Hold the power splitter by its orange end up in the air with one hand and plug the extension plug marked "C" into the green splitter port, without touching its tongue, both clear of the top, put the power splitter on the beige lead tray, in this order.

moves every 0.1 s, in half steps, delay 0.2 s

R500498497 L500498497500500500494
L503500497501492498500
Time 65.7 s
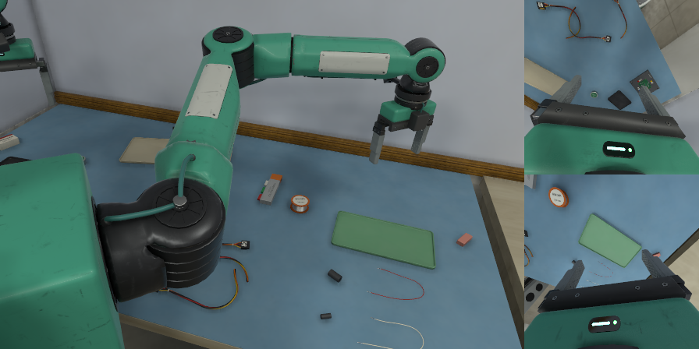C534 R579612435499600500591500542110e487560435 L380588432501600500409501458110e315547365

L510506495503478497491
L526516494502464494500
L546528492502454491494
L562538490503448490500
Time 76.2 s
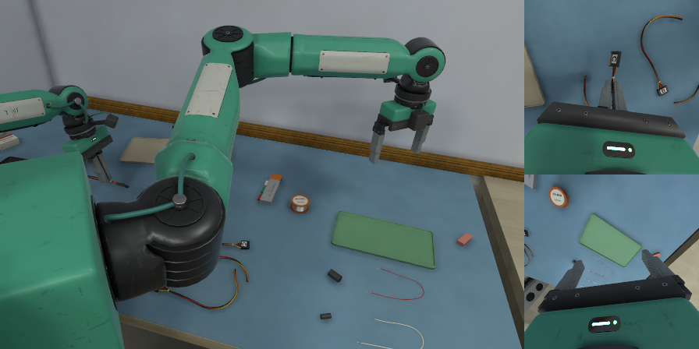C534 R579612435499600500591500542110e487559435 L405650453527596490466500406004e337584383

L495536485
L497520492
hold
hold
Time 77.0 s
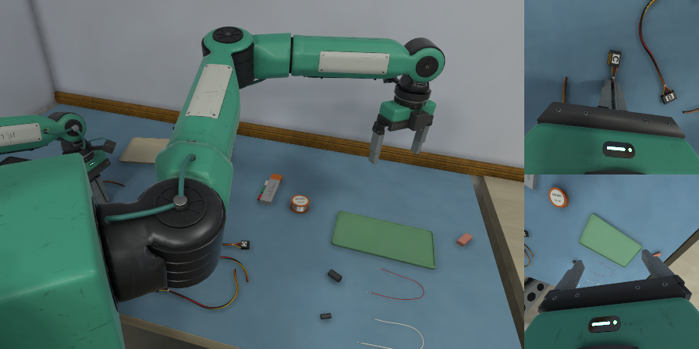C534 R578612436499600499592501540107e486560435 L403663449528596490467500406004e333590381

R443520551479522503500 L493426496504486501500
R443522551482520503496 L495422493506472502504
R442522553482518503500 L499434489509458502500
R442524553482518503496e479520503 L506454484510450501505e473444482
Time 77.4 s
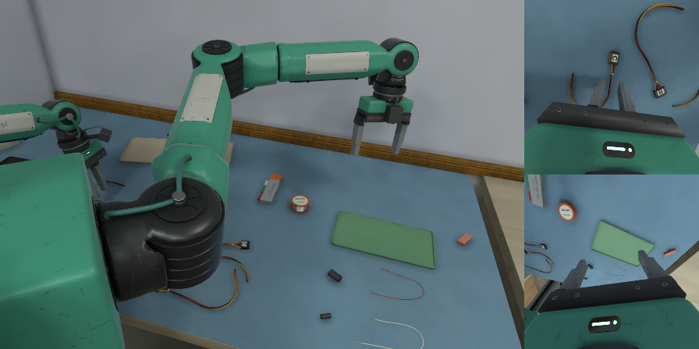C534 R569616445495599484597509524097e480568437 L402653449528596493471501404025e330584380

R440524554483518501500e484498500 L508470481510446498500
R440524554483516498496e487494500 L508476481510446495504
R442526553483516498500e491496498 L511484478512446492500
R442528553483516498496e498502499 L513490479512446489504
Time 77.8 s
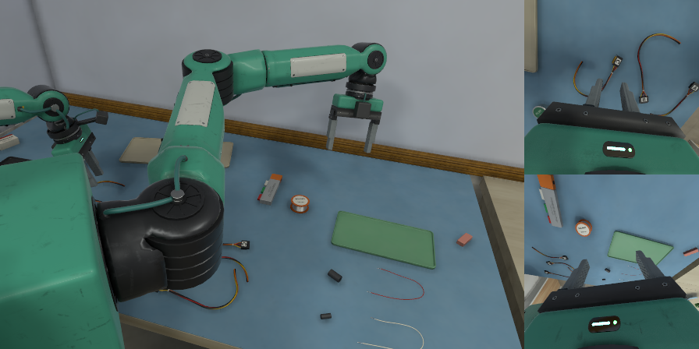C534 R556622457491595471599512509089e475571438 L403642446527596509506508400034e323571377

R441528550483516498500e507504501 L514494480510446488500
R441532550483516498496e514512502 L513498482512446486505
R441534550484516497500e517528504 L513504482513448485500
R441534547483516496495e522544505 L514508483513448482504
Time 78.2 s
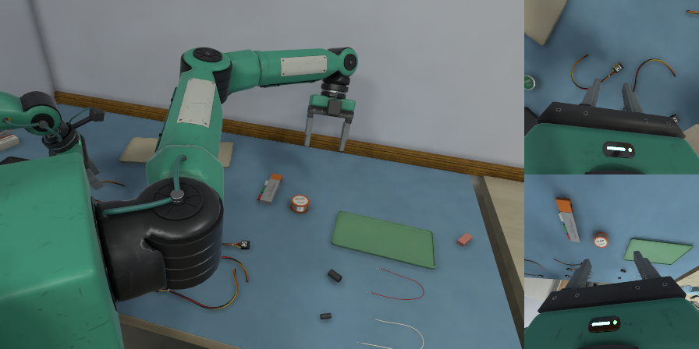C534 R543628469488590459599511495081e475571438 L406640442526592528546513412042e320562373

R441538544483516496500e531548503 L515514486513448479500e506506505
R443544538483516496496 L515522489512450476505e501530508
R450548528483514496500e548546499 L515530495512456476500e501548514
R455550519481514497496e562530498 L514536499512460476504e501564517
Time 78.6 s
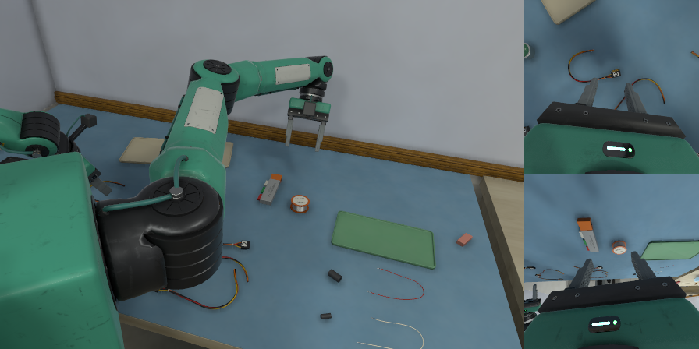C534 R530636480485584448598506482072e478578439 L409642439523586546577512438051e322557373

R467544508489512498500e554520496 L513538503510468482500e504568517
R479536497496506499500e524520497 L511538509506480487500e505556512
R488524492 L503526508e506536508
L499512502501498498500
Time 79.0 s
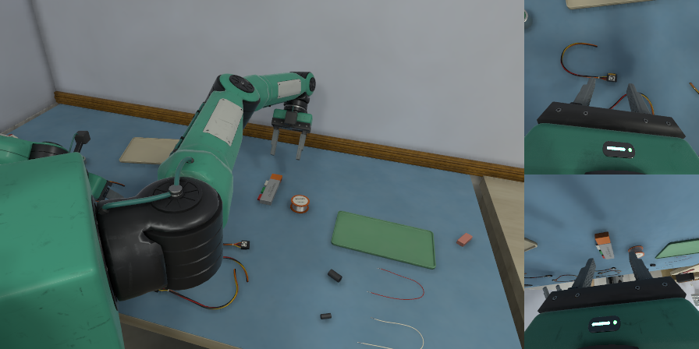C534 R521647486482577439596500473064e488585438 L412650439521578559593502464060e322569376

hold
R500496494
hold
hold
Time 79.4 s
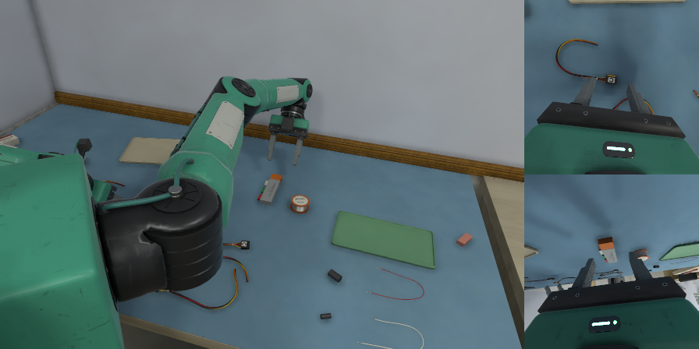C534 R519651485482577438596500472064e488586438 L413654441521577561595500468060e322573377

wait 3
R498496493
R498494490
hold
hold
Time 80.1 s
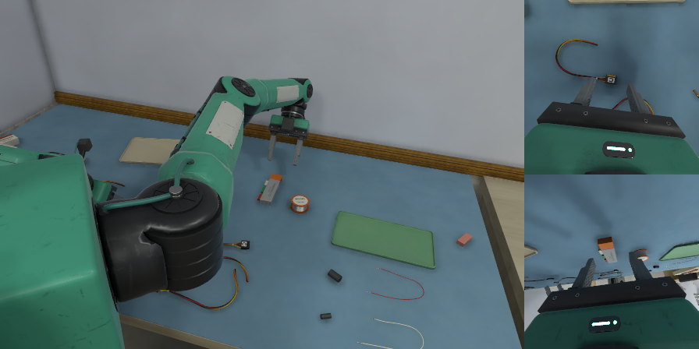C534 R519651485482577438596500472064e487586438 L413654441521577561595500468060e322573377

hold
R493508489500500500494 L502504504500500500493
R486520480500500500488 L503512508500500500485
R480532475 L504522511
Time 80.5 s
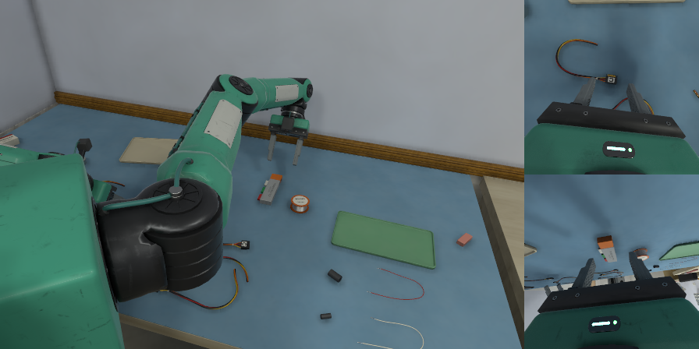C534 R519650485482577439596500472064e486585438 L413654441521577561595500468060e322573377

R481540473500500500494 L504526511500500500492
R487536478 L503522508
R492526485 L505516504
R498514490 L502510501
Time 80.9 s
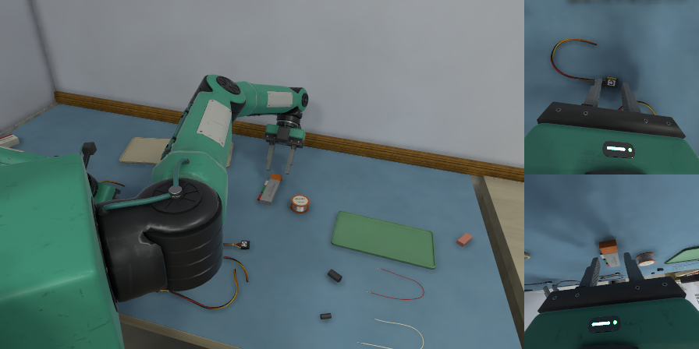C534 R516657480482577438596500472046e479586439 L414659444521577560595500468037e324577378

R500508494 L498506499
hold
hold
R498496499500500500460 L500500497501500498463
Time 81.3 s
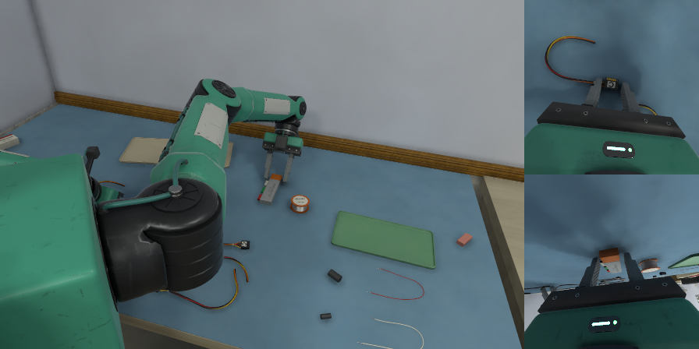C534 R515662479482577438596500472046e477588439 L414662445521577561595500468037e325580378

R498496499500500500460
R498496496501500498460 L500498497500500500500
R498498496501500498490
R498498496500500500490
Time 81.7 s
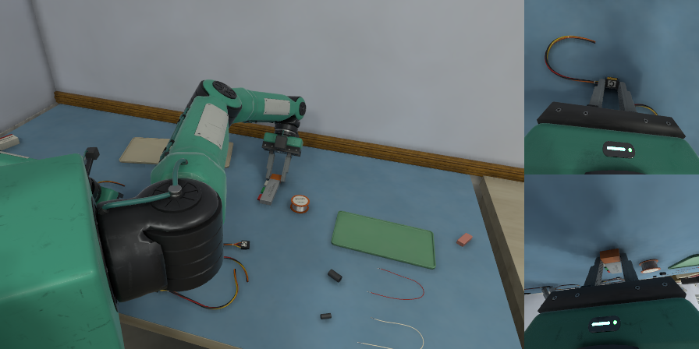C534 R515662479482576438596500472032e478588439 L414662445521576561595500468026e325580378

R500498497500500500490
hold
hold
hold
hold
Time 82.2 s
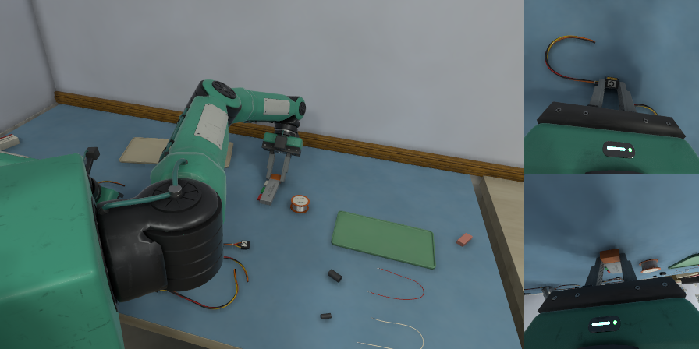C534 R515662479482576438596500472031e477588439 L414662445521577561595500468025e325580378

hold
hold
R500498497
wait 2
Re513496500
Re520486501
Re527482499 Le504494501
Re533478499
Re535478499
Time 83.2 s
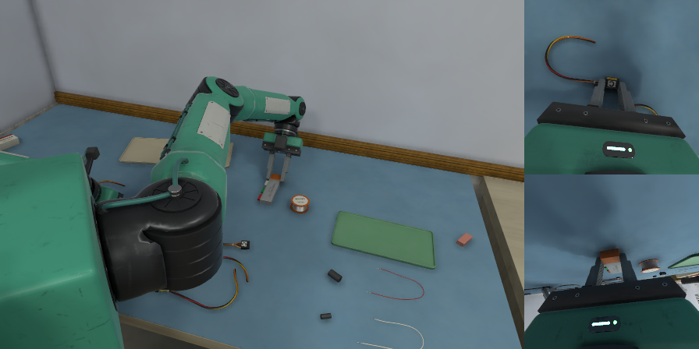C534 R515662479482576438596500472031e479586439 L414662445521577561595500468025e325580378

Re543474500
R495482496 L497484497
R491456498 L500460497
R475428502504494498500 L498432499
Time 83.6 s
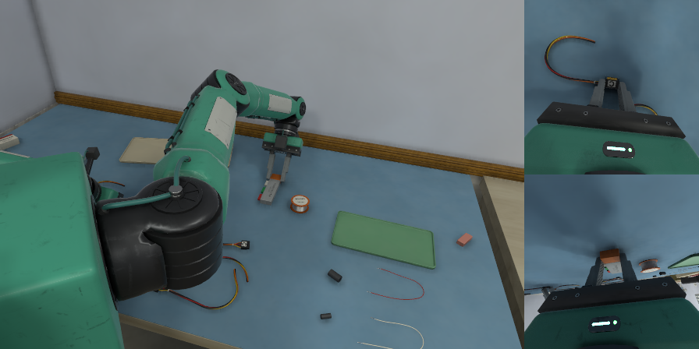C534 R515662479482576438596499472031e484581439 L414662445521577561595500468025e326579379

R455410503512482495500 L497410497e498438490
R438408505516474490500e415410480 L511408502506508500500e502438491
R427416506518468489500e407418473 L533420510513518498500e508460497
R421430509518464489500e402434466 L554442520520528498500e515488505
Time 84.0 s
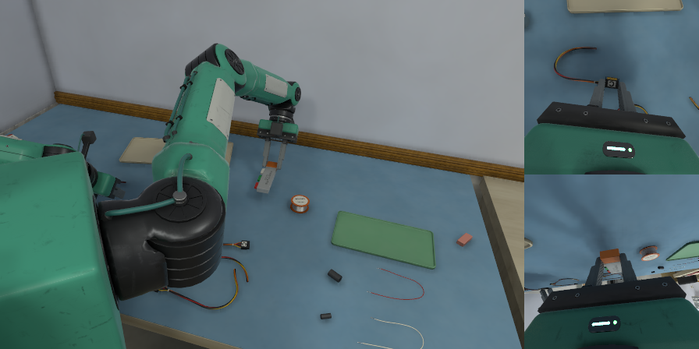C534 R510649480487580441597500477031e477566437 L414649445521577561595500468025e324570377

R416440509516464487500e399448461 L563464528525534498500e518510510
R411446508517464486500e399458455 L569478530528534498500e521528518
R411450505516462485500e400466451 L572486530531534498500e527540518
R411456503514460483500e401478447 L576490531531532498500e531550519
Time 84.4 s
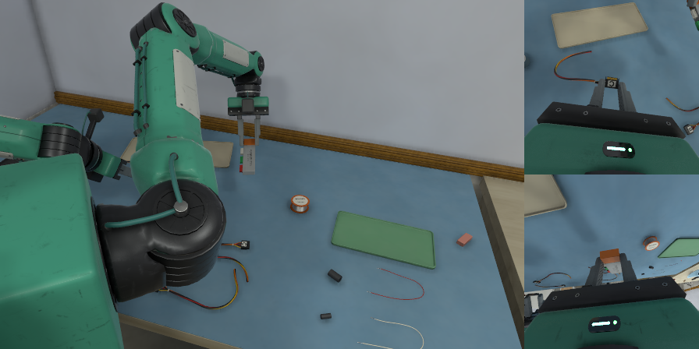C534 R491632482511588453599490505031e449546427 L427635450536566566585506448025e328567378

R411464503514460480500e402488445 L578492535531530498500e537556521
R414470502513458479500e405496442 L580492539531526498500e547558519
R418476501511456478500e410504439 L583488542530524496500e550570519
R434482497510462479500 L574486537523518498500e547570516
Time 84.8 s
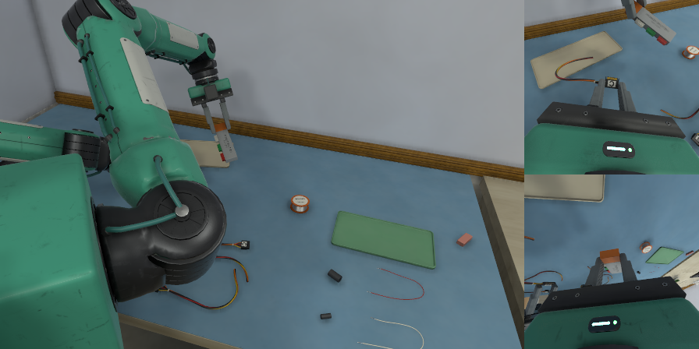C534 R474625483532589468593477530031e432542417 L441634457551552568573517434025e334574381

R457488495507472482500 L553486527e539552510
R481494494503484490500e463520479 L533488517
R495498496501494496500 L519490511
L509494505
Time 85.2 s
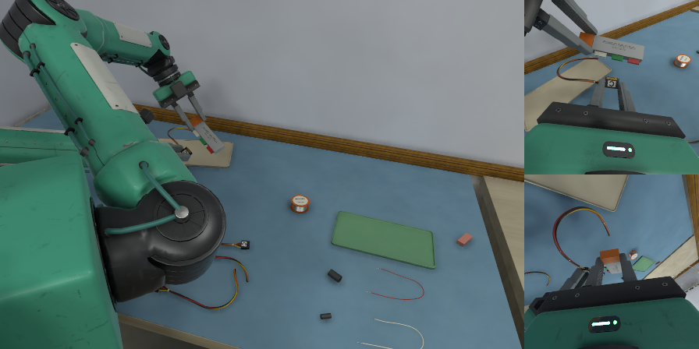C534 R460621484552585487577461551031e416543405 L457631465560541569564526428025e344586384

L502498501
L500498497
R498496496
hold
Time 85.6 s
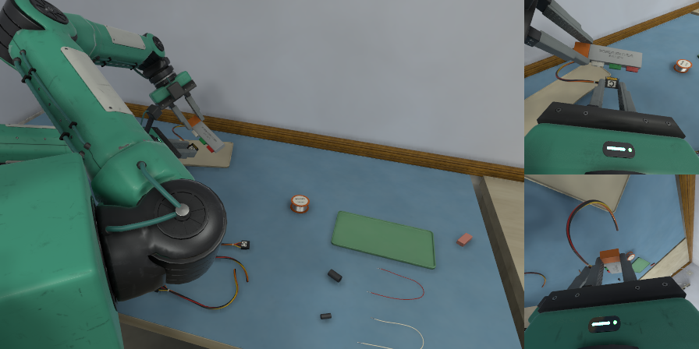C534 R460622484554584488574460553031e413544403 L459630467560541569565526428025e347585385

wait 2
L507492501498500499500
L517484504
L516486503
L504492501501500498500
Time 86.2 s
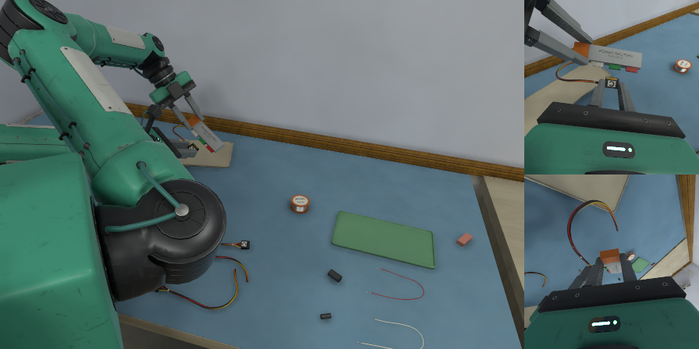C534 R459621483554584488574460553031e413544403 L460630467560541569565526428025e348585385

L500496500
R497498497 L500496500
R495498496500500503500 L506494500
R497498495500502503500 L507492501
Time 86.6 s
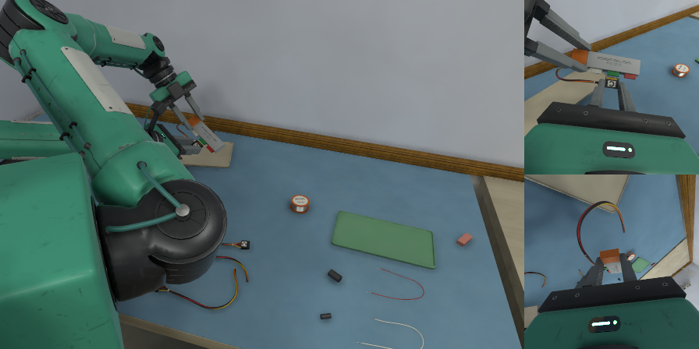C534 R460621483554584488574460553031e413544403 L462628468560541569565525428025e350584386

R495500493500506503500 L509492502
R491502492499508504500 L509492502
R489502491499508507500 L510492503
R488504490498508509500 L512490505501502498500
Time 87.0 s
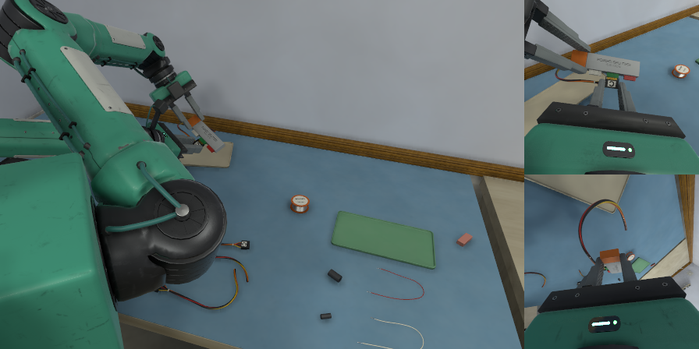C534 R460621484554584489575459553031e413544403 L463628469560542568565525428025e352583386

R489506488498508509500 L512488505
R488506487498508509500 L512488505
L512490505
R489504488499508507500
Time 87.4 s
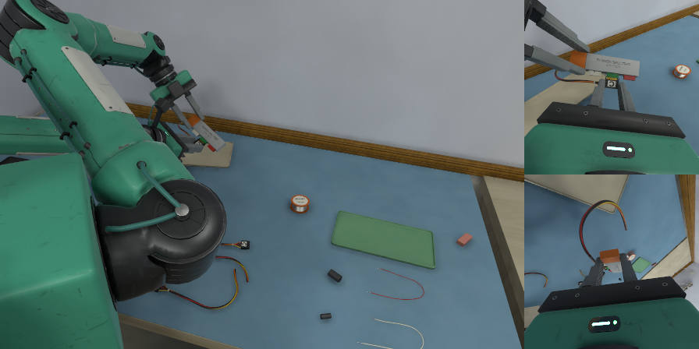C534 R460621484553584488575460552032e413544404 L464627469559543568565525428025e353582386

hold
hold
hold
hold
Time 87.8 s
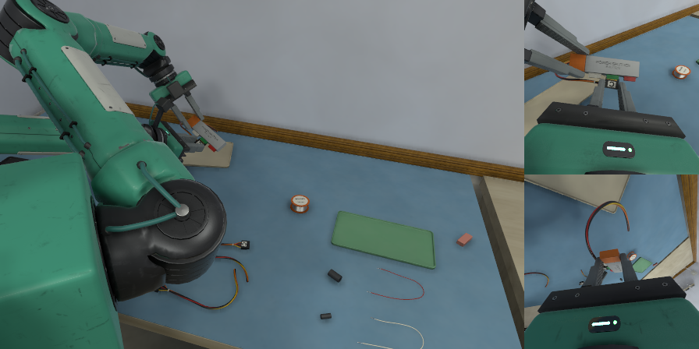C534 R459621483552585488576461551033e413544403 L464627469560542568565525428025e354582386

hold
R491504489498510509500
R491504489499514510500
hold
hold
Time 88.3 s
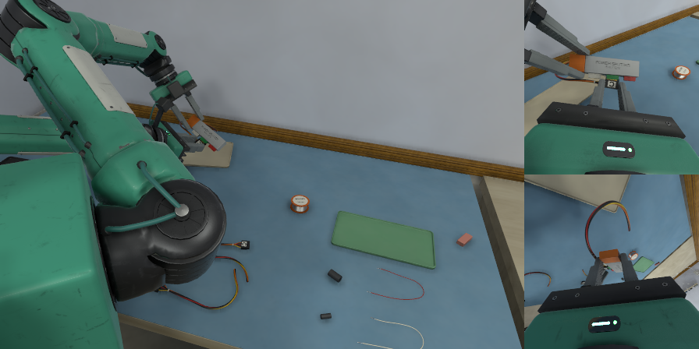C534 R459621483550585486578462550034e414543404 L464627469560542568565525428025e354582386

hold
R488504490501512511500
R488506490502518513500
R489504491501516511500
hold
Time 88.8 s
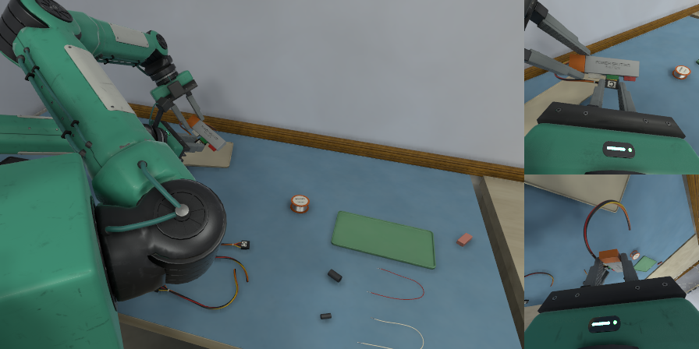C534 R459621483548587485581463546035e415543405 L464627470559542568565526428025e353582386

hold
hold
hold
R488506490499512510500 L510490501
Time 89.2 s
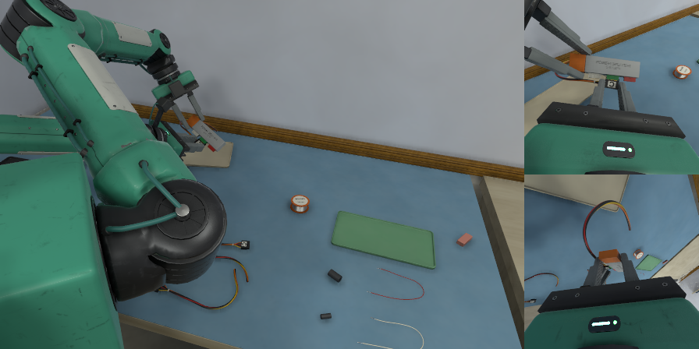C534 R459621483546587484583464544035e416543405 L464627470559542568565526428025e354581386

R487506491501516511500
hold
hold
R488506490501508508500
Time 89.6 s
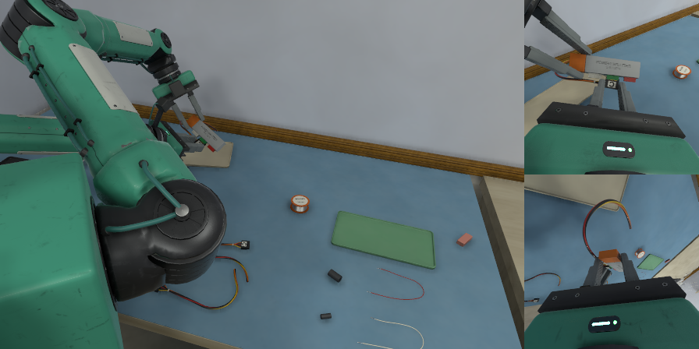C534 R459621483545588483584465541036e416543406 L464627470559543568565525428025e354581386

hold
hold
R487506491499510510500
R487506491501512511500
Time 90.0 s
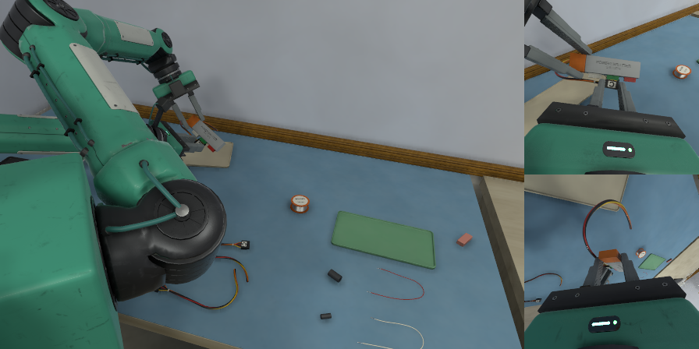C534 R459621483544588483585465540036e416543406 L464627470559543568565525428025e354581386

hold
R488506490501510508500
hold
hold
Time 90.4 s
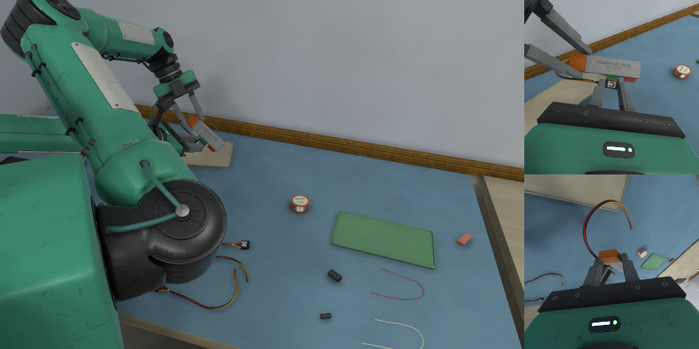C534 R459621483543589482586466539036e417542406 L464627470559543568565525428025e354581386

R487508491501510508500 L511488502
R485508490501512511500
hold
hold
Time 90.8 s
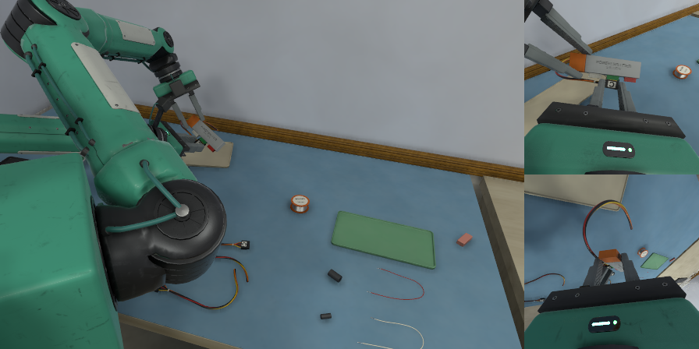C534 R459621483542589482586466537037e417542406 L464628470559543568565525428025e354581386

R488508490
hold
R497502495502504504480
hold
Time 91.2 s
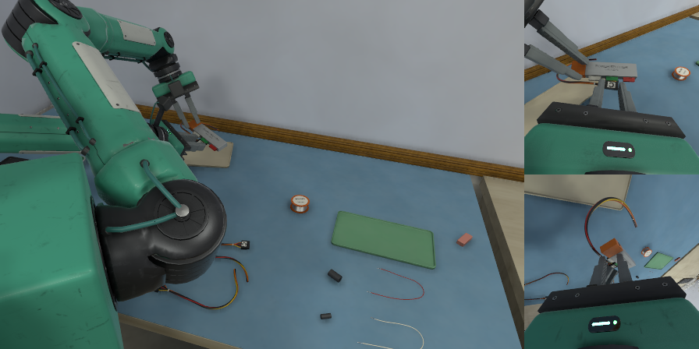C534 R457622482539590481589469535021e418542406 L465626470560542568565525428026e354581386

hold
hold
L500498497
hold
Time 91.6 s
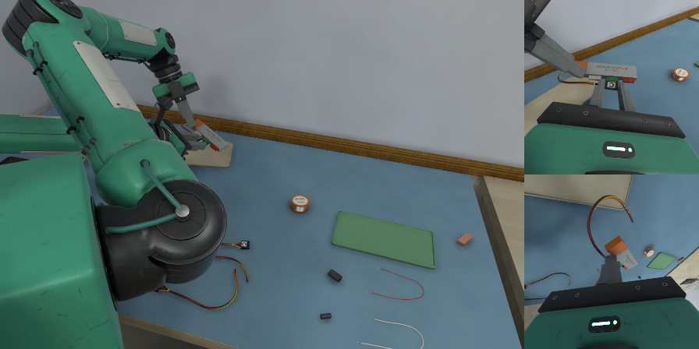C534 R457622482538591481589470534000e418542406 L466626470561541568564525428026e355582386

hold
hold
hold
hold
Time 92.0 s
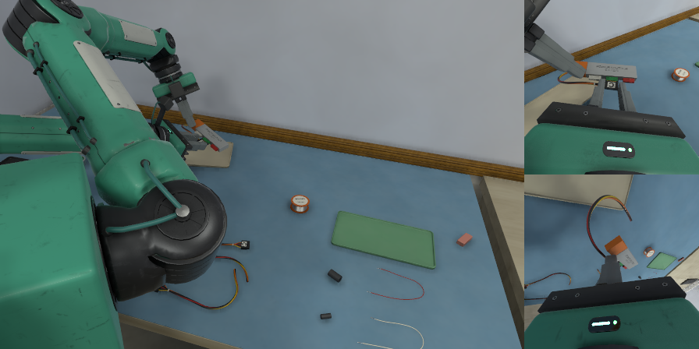C534 R457622482538591481589470534000e418542406 L466626470560541568564525428026e355582386

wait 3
R500488494
R501480493498498499516
R503482497487492497500
R505492504474484496522e510542535
R506498508468482494500
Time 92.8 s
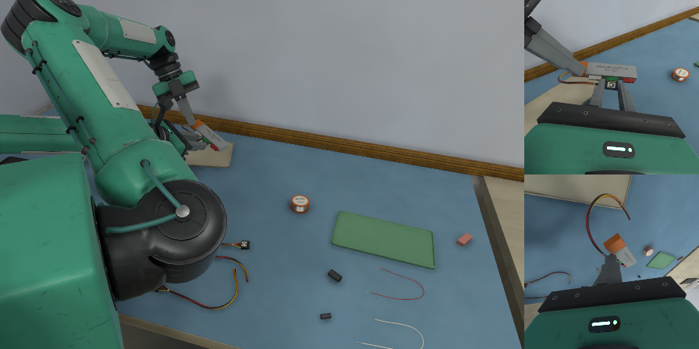C534 R457620482538590481589470534004e418541406 L466626470560541568564525428026e355582386

R506498508468482494511
R509494505468482494500
R507492504468482494510
R508492507470482495500 L498496496
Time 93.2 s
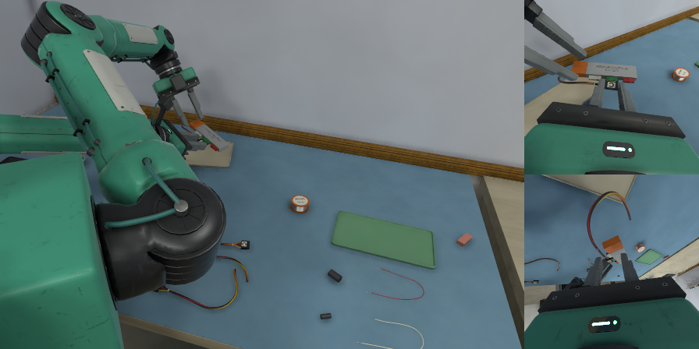C534 R459620484544583467583476551037e421549413 L466627471560541568564525428026e355582386

R508496507471482497500
R505504504481488497500e513546525
R500510500
R500516497
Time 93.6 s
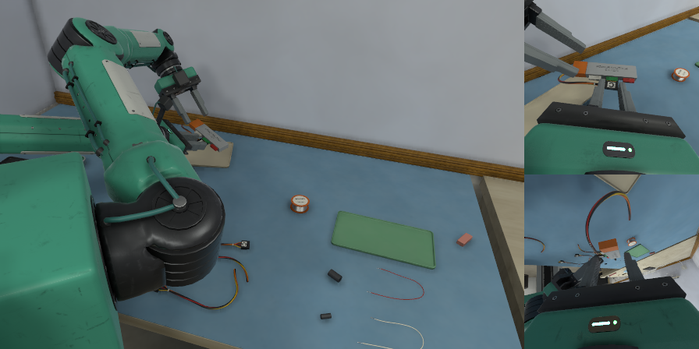C534 R460619486553572455573489568047e426558420 L466626470560541568565525428026e355582386

R501520498
R503526500
R501526498
R501518498
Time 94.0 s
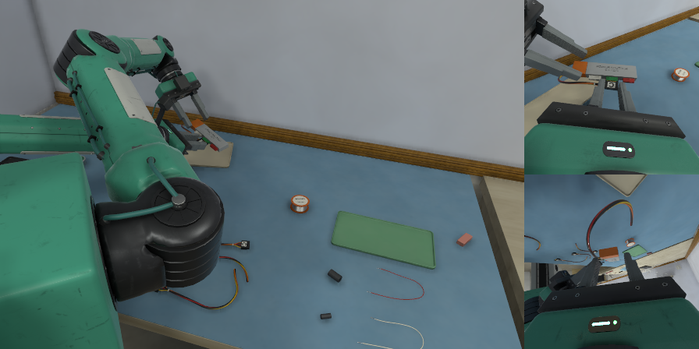C534 R461623487554571454572489568047e426561421 L466626470560541568564525428026e355582386

R500512497
hold
hold
hold
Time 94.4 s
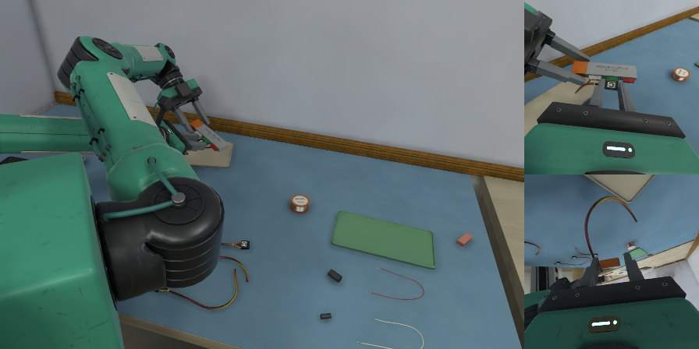C534 R461627487554571454572489568047e426564422 L466626470560541568565525428026e355582386

hold
hold
hold
hold
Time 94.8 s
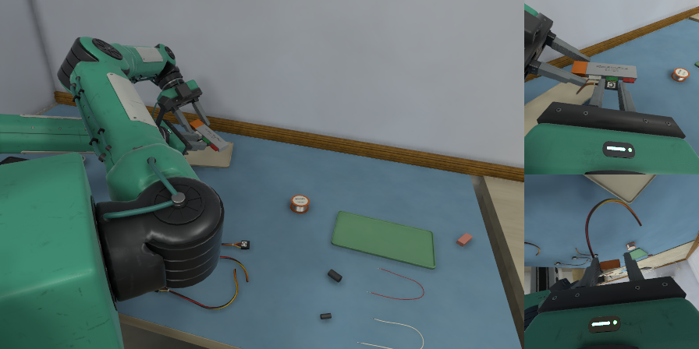C534 R461628487554571454572489568047e426564422 L466626470560541568564525428026e355582386

hold
hold
hold
hold
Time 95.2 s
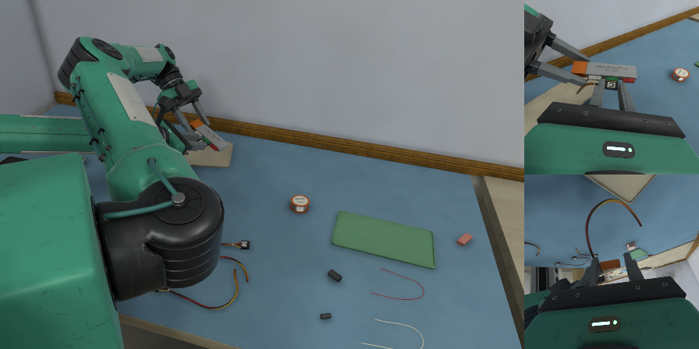C534 R461627487554571454572489568047e426564422 L466626470560541568564525428026e355582386

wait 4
R501498496500500500494
R501498493
R502500491
hold
hold
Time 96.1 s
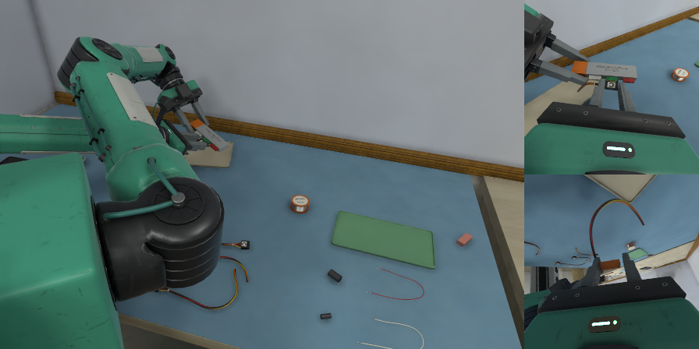C534 R461628487553571454572490568041e426564422 L466626470561541568564525428026e355582386

R501498496501500498496
hold
hold
R500498494500500500496
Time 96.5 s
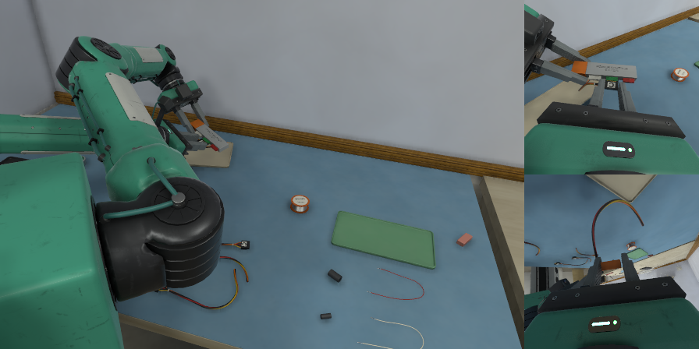C534 R461628486554571454572489568037e425564421 L466626470561541568564525427026e355582386

hold
hold
R500496497500500500467
hold
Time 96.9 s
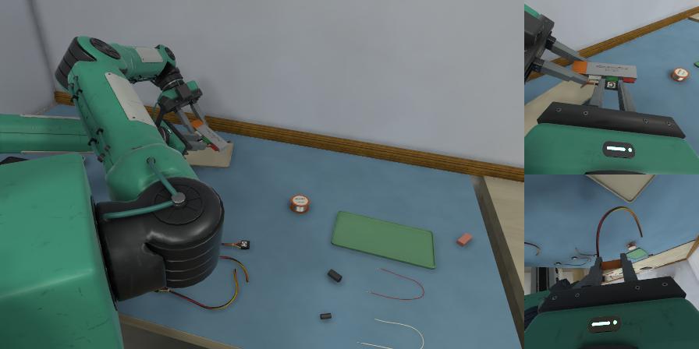C534 R461628486554571454573489568033e425564421 L466626470561541568564525428026e355582386

R501498496
hold
hold
hold
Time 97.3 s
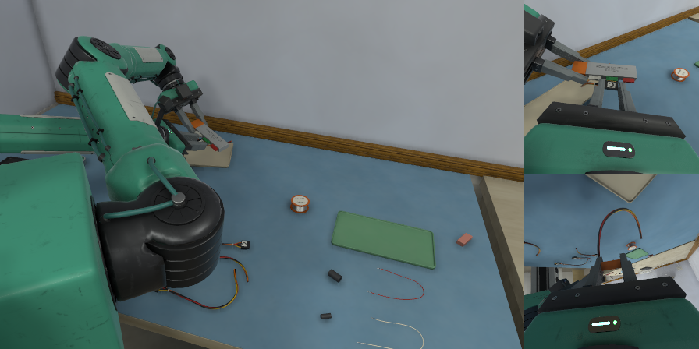C534 R461628486553571454573489568032e425564421 L466626470561541568564525427026e355582386

hold
hold
L500496497500494503500
L501496496499488504500
R500498494500502500500 L501496496497486503500
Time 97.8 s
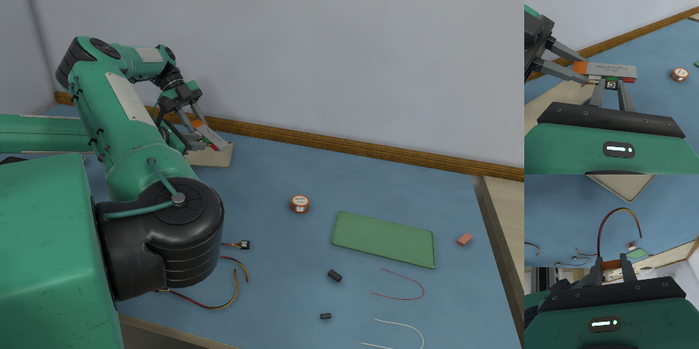C534 R461628486553571454573489568032e425564421 L466626470561541568564525427026e355582386

R497498495 L501496498497488503500
R495498493499506502500 L504496501
R494498492499508502500 L506496502500496500500
R491498489499510502500 L507496504501496498500
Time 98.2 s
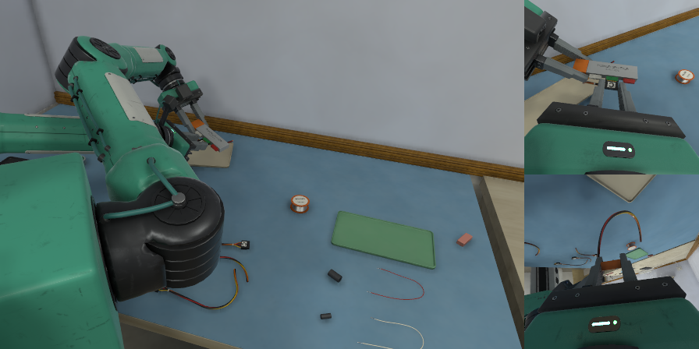C534 R461628486554571455572489568032e425563421 L466626470554545572569525432026e357581386

R489498488497510503500 L510494503
R488500487497512503500 L512494505504498498500
R488500487497512503500 L512494505
hold
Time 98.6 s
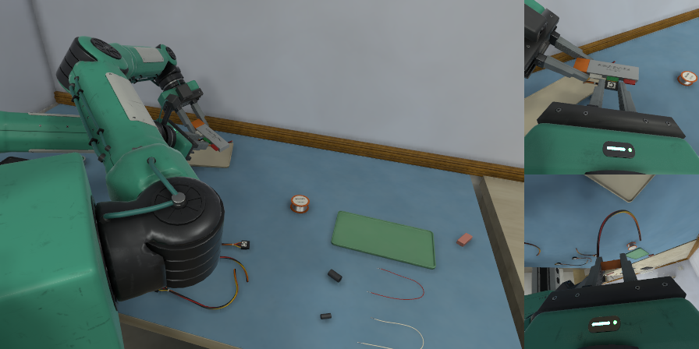C534 R462628486553571454573489567032e426564422 L466626471551546573571525435025e359581386

hold
hold
hold
hold
